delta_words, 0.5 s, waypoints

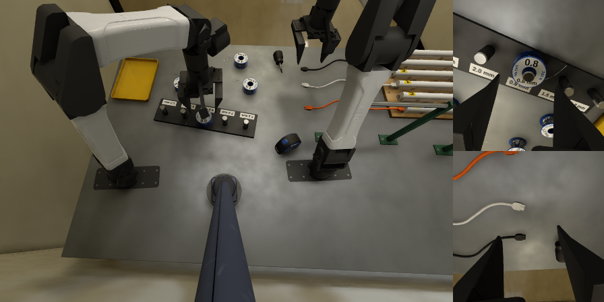R 273 505 513, 0 100 -5, -100 -1 -9, 75. L -74 541 349, 0 100 -1, -100 0 -2, 75. Camera 619, 0 93 36, 100 0 0

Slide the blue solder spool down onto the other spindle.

L up 24 near 1 tipaway 0
